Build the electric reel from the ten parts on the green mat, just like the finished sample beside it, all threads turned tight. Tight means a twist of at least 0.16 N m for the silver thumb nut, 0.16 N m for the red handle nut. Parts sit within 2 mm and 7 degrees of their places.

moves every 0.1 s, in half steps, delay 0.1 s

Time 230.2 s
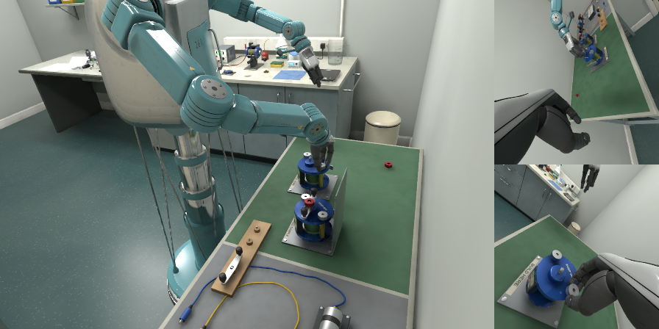C533 R542640462500600499566501575015t514533624i524564625m506563624e471564413 L557613570533594508476500597011t516472624i516435625m506457574e488547637

R502500502502578500500
R502500502500588500500
R502500500500596498500
R504500500500602498500
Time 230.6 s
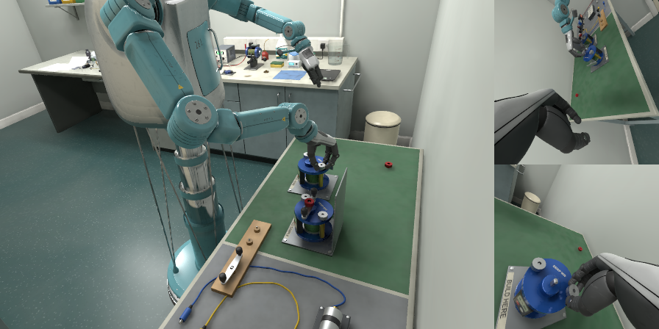C533 R542640462500600500597500525015t513532624i524563625m506562624e461575415 L557613570533594508476500597011t516472624i516435625m506457574e488547637

R504500498500592500500t505516495
R502498498498556500500
R502500498498520500500
hold
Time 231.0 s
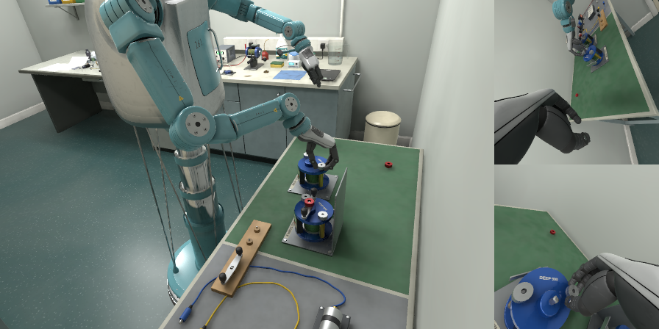C533 R542640463501600500597499474015t514532624i524562625m506561624e457585427 L557613570533594508476500597011t516472624i516435625m506457574e488547637

hold
R500500500500500500500
hold
hold
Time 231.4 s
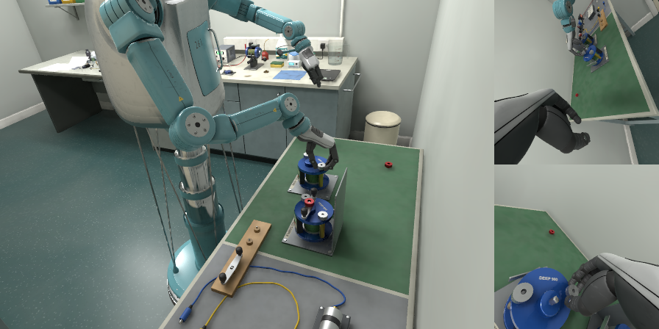C533 R542640462501600500597499474015t515532624i524562625m506561624e457585427 L557613570533594508476500597011t516472624i516435625m506457574e488547637

hold
R500500500500500500500
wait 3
R502500500500496502500t503514496m500497499
R504498498500486502500t501506499i499497499m500499500
R504498498500452502500t500499500i500501500m500501500
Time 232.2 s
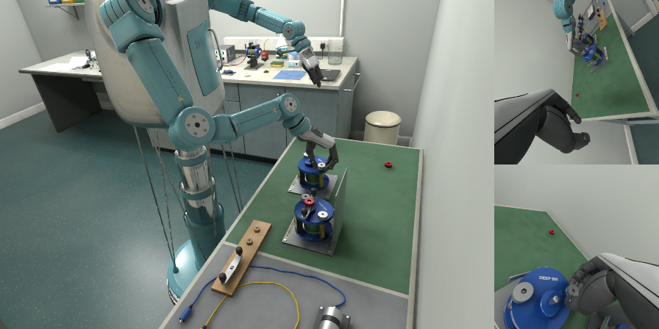C533 R542640462501600500597499475015t515532624i525563625m506561624e457585427 L557613570533594508476500597011t516472624i516435625m506457574e488547637

R502498500500416500500
R500500500500402500500t500499500i500502500m500502500
R500500498500404500500t500499500i500503500m500502500
R500500498500412500500t500498500i500504500m500503500
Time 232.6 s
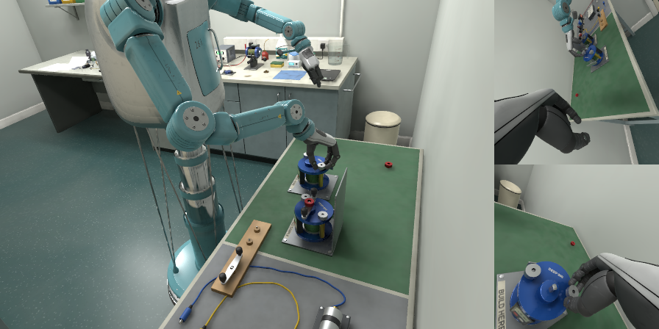C533 R542640463500600500597500525019t515529624i524564625m505563624e459577417 L557613570533594508476500597011t516472624i516435625m506457574e488547637

R500500498500420500500t500498499
R500500496500424500500m500501500
R502498496500422502500t500498500m500501500
R502498500500418502500m501501501
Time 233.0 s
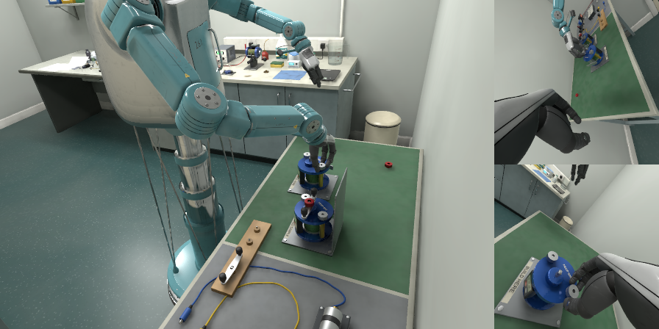C533 R542640462500600499565501576024t515527624i524568625m506566624e468567413 L557613570533594508476500597011t516472624i516435625m506457574e488547637

R500498504502424500500m501502501
R500498504502454498500i499500500
hold
R500500498500498500500
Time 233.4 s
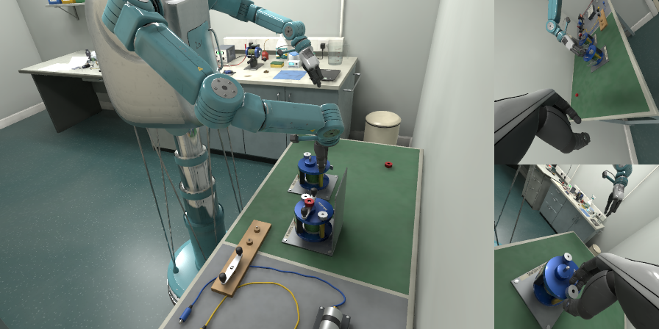C533 R542640463500600500522500598027t515526624i524568625m506567625e476566421 L558613570533594508476500597011t516472624i516435625m506457574e488547637

hold
R500500500
Rt500504500i500496500m500496500
Rt500505500i500495500m500495500
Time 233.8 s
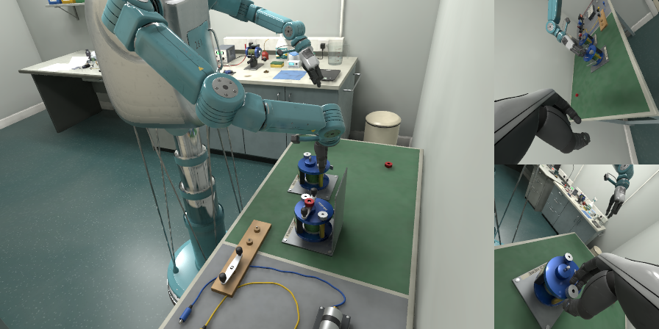C533 R542640462500600500521500598027t515526624i524568625m506568625e476566421 L557613570533594508476500597011t516472624i516435625m506457574e488547637

R500502500500502500500i500495500m500495500
R500502500500504500500t500504500i500495500m500496500
R500502500500506500500t500501500i500499500m500499500
R500502498500510500500t501507498i500497499m500497498
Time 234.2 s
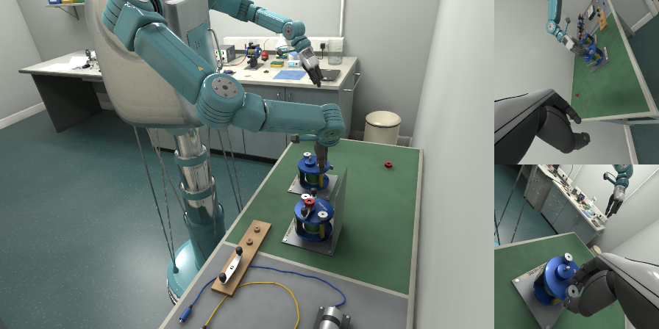C533 R542640463500600500523500597018t515529624i524563626m506563626e476566421 L557613570533594508476500597011t516472624i516435625m506457574e488547637

R500502498500524500500t501514496i499494498m500494497
R498502498498550500500t502516495i499492497m499492497
R498502500498572500500
R498502500500582500500t502515495i498491497m499492497e451518472
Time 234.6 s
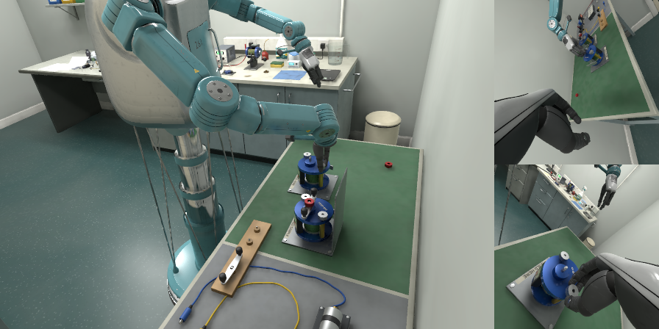C533 R542640462500600499542501591016t515532624i524563625m506562625e472567417 L557613570533594508476500597011t516472624i516435625m506457574e488547637

R498502502502584500500m500492497e440548497
R500502502502586500500e439564521
R500502502500592500500
R500500500500598498500
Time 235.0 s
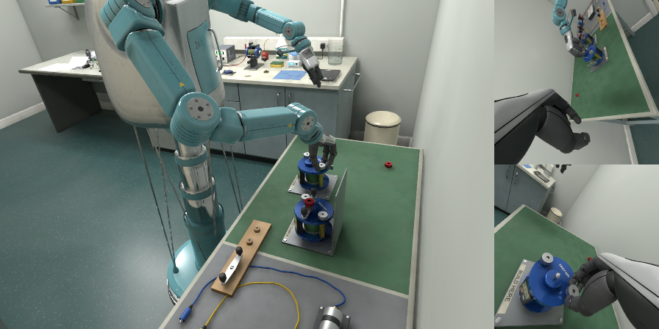C533 R542640462500600500586501551015t514532624i524562625m506561625e461575415 L557613570533594508476500597011t516472624i516435625m506457574e488547637

R502500500500604498500
R502500498500596500500
R500500498500560500500
hold
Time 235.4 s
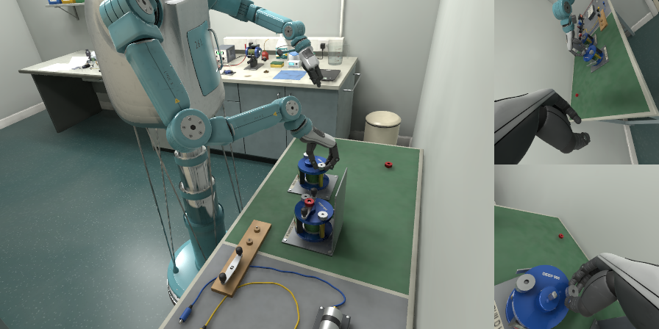C533 R542640462500600500599500483015t514531624i524562625m506561625e455587429 L557613570533594508476500597011t516472624i516435625m506457574e488547637

R502500498498504500500
hold
hold
R502500500500496500500t502512497i499494499m500496499
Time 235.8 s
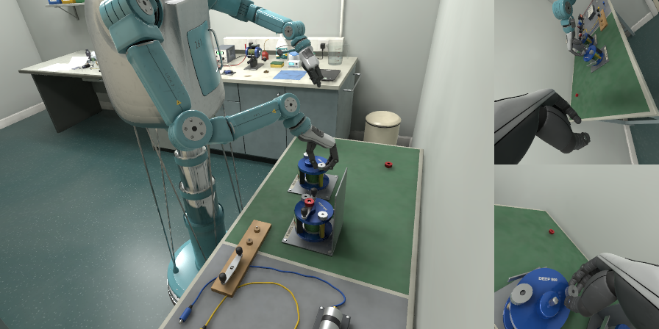C533 R542640462501600500597499474015t515531624i524562625m506560625e455588431 L557613570533594508476500597011t516472624i516435625m506457574e488547637

R500498500500486500500t501503499i500498499m500499499
R500500500500450502500t500499500i500501500m500501500
R502500500500414502500i500501500m500501500
R500500500500400502500t499498500i500502500m500502500
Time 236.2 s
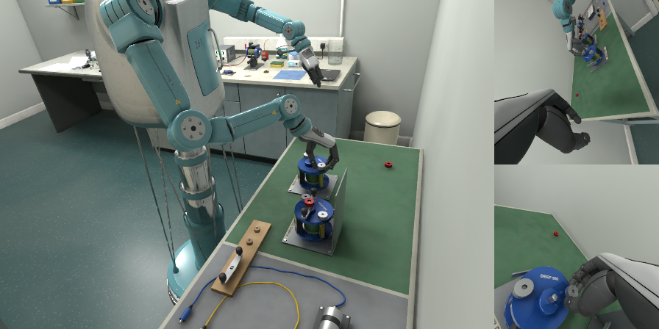C533 R542640462500600500599500490018t515530624i524563625m506561625e455586427 L557613570533594508476500597011t516472624i516435625m506457574e488547637

R498500500500402500500t499498500i500503500m500503500
R498500500502408500500t500497500i500503500m500503500
R500500498502414502500t500499500
R502500498500416502500
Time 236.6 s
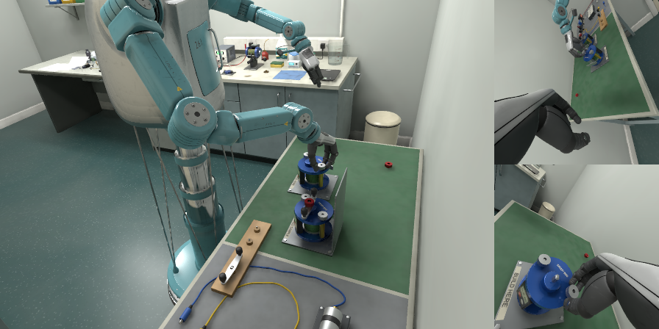C533 R542640462500600499582500557023t515527624i524566625m506565625e461574415 L557613570533594508476500597011t516472624i516435625m506457574e488547637

R502498500500414500500m500502500
R502498502502412500500t500499500m500502500
R500498502502436500500m500502500
R500498504502470500500
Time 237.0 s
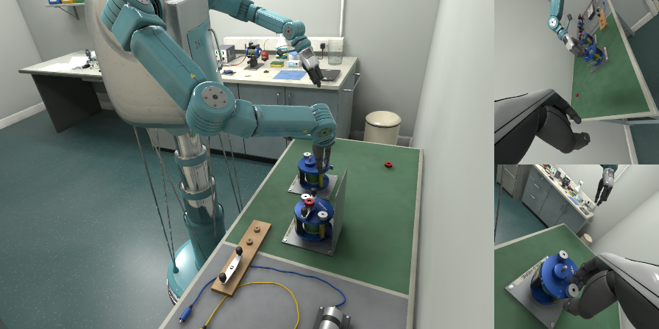C533 R542640462500600499534501594025t515527624i524567625m506567625e473569420 L557613570533594508476500597011t516472624i516435625m506457574e488547637

Ri500501500
hold
Rt501501500i500499500m500499500
Rt501504500i500495500m500495500
